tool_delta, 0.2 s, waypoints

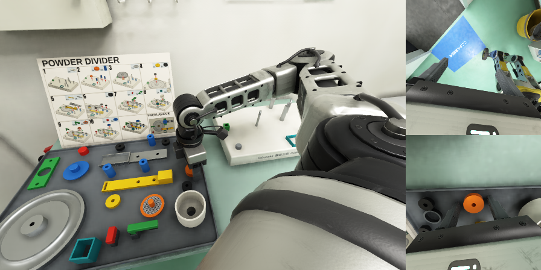R -32 404 297, 0 100 0, 37 0 -93, 62. L -428 225 -287, 0 100 0, 68 0 73, 110. Base. Head -47 42. Camera 423, 0 67 74, 100 0 0

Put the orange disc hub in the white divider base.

R500501500500500500468 L500500500 B500500500
